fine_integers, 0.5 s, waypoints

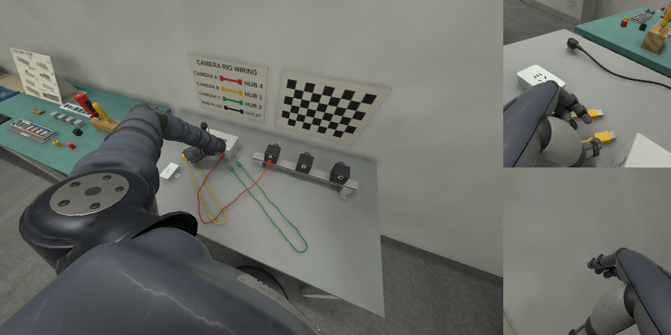R 499 -329 456, 76 47 -45, 64 -66 39, 96, tips 15 -12 123, 21 106 124, 4 106 125, -13 107 122, -28 104 102. L 427 638 43, 32 66 -68, 90 -44 0, 11, tips 15 -29 124, 16 -66 125, 7 -44 74, -10 -40 66, -21 -39 59. Base. Head 34 53. Camera 111 42 694, 50 34 -80, 56 -83 0
49878,-32882,45552,-23001,-12769,-16157,9600,1493,-1203,12306,2112,10564,12424,394,10632,12533,-1255,10668,12163,-2814,10435,10223,42667,63798,4302,-21601,-13441,-9400,1115,1531,-2863,12382,1566,-6570,12491,653,-4386,7380,-983,-4017,6559,-2149,-3943,5937,0,0,0,5985,9266

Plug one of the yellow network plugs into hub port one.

49772,-32963,45516,-22996,-12767,-16162,9600,1492,-1200,12307,2112,10562,12425,393,10631,12533,-1256,10666,12164,-2815,10434,10224,43373,65247,1502,-21601,-13440,-9399,1489,1494,-2569,12405,1527,-6751,12585,648,-4395,7398,-989,-4106,6469,-2125,-3941,5912,19,1,-8,5968,9263
